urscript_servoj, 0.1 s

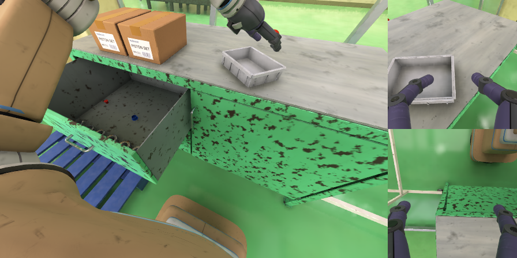R joints 164 0 135 53 -45 115 5, 355 -465 265, 0 0 -100, 0 100 0, 126, tips 0 -74 146, 0 74 147. L joints 124 22 -83 86 -57 -2 -152, 583 27 147, 60 -57 -57, -69 -73 0, 59, tips 0 38 146, 0 -37 147. Torso joints 241. Camera 132 32 280, 55 26 -79, 43 -90 0
servoj([2.8626, -0.0008, 2.3524, 0.9331, -0.7888, 2.0099, 0.0918]) # right
rq_move(0) # right
set_thumb([0.000, -0.074, 0.146]) # right
set_index([0.000, 0.074, 0.147]) # right
servoj([2.1617, 0.3905, -1.4408, 1.4993, -0.9986, -0.0314, -2.6604]) # left
rq_move(136) # left
set_thumb([0.000, 0.038, 0.146]) # left
set_index([0.000, -0.037, 0.147]) # left
set_torso([0.241])

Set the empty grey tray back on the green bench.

servoj([2.1747, 0.4034, -1.4325, 1.5136, -1.0086, -0.0230, -2.6551]) # left
rq_move(134) # left
set_index([0.000, -0.038, 0.146]) # left
